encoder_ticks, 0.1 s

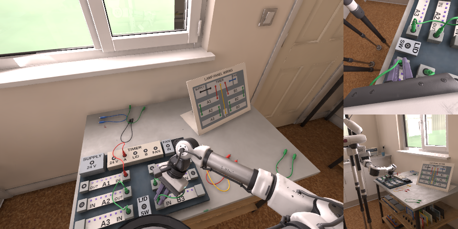R joints 98 81 -109 135 -71 79 93, 448 -35 59, -31 54 -78, 87 50 1, 11. Torso joints 603. Base. Camera 248 -23 670, 70 -20 -69, -28 -96 0
3169,2975,809,3586,1242,2941,3103,11,603,0,0,2048

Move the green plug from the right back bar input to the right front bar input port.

3166,2970,792,3581,1224,2934,3100,0,603,0,0,2048
